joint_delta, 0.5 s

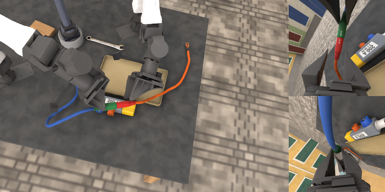R joints 41 0 112 22 86 -55, 403 -40 148, 51 52 -69, -82 5 -57, 23. L joints 20 -3 143 -26 67 106, 409 61 139, 65 -66 -39, -56 -7 -83, 51. Camera 680 -115 867, -31 28 -91, 49 86 10

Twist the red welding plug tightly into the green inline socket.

R505542549390420572490 L395482430600457469500
